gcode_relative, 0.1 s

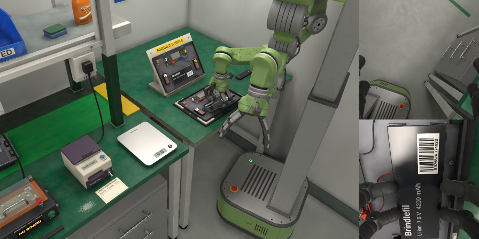R 324 112 789, 1 1 -100, -96 27 0, 48, tips 18 -32 133, 18 31 132, -18 31 132, -18 -32 133. L 58 508 1012, -3 38 -93, 93 34 11, 126, tips 18 74 147, 18 -74 147, -18 -74 147, -18 74 147. Base. Camera -131 1280 1746, 37 -66 -65, -86 -51 3

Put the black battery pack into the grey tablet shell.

T1 G91 G1 X-0.1 Y-0.4 Z-2.5 A0.0 B0.0 C0.0 S32.7
